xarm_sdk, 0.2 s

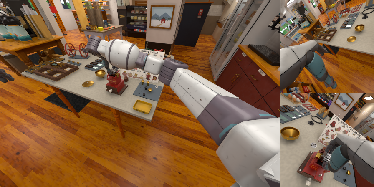R 917 -74 198, 0 -1 -100, 72 -70 1, 42, tips 21 28 153, 33 90 154, 9 90 154. L 718 411 335, 1 0 -100, -98 -18 -1, 119, tips 22 14 151, 34 -130 154, 9 -130 154. Base. Head -22 44. Camera 207 -31 593, 67 -27 -69, -37 -93 0
right.set_servo_cartesian([917.1, -74.0, 197.7, 179.7, 0.5, 45.9])
right.set_gripper_position(296)
right.move_thumb(21.3, 27.8, 152.9)
right.move_index(33.3, 89.7, 154.3)
right.move_middle(8.8, 89.6, 154.0)
left.set_servo_cartesian([718.5, 411.3, 334.7, -179.6, 0.1, -79.8])
left.set_gripper_position(850)
left.move_thumb(21.5, 13.6, 151.5)
left.move_index(33.6, -129.7, 153.7)
left.move_middle(9.3, -130.4, 154.4)
base.move(0.0, 0.0, 0.0)
head.move(-21.9, 43.9)

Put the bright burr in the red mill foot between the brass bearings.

right.set_servo_cartesian([915.4, -75.5, 197.7, 179.7, 0.4, 45.9])
right.set_gripper_position(192)
right.move_thumb(24.3, 55.2, 145.3)
right.move_index(32.5, 75.2, 151.3)
right.move_middle(8.7, 75.9, 150.0)
left.set_servo_cartesian([717.8, 411.2, 335.1, -179.6, 0.1, -79.8])
left.move_thumb(21.8, 13.3, 151.7)
left.move_index(33.6, -129.8, 153.7)
left.move_middle(9.4, -130.6, 154.4)
base.move(-0.1, -0.2, 0.0)
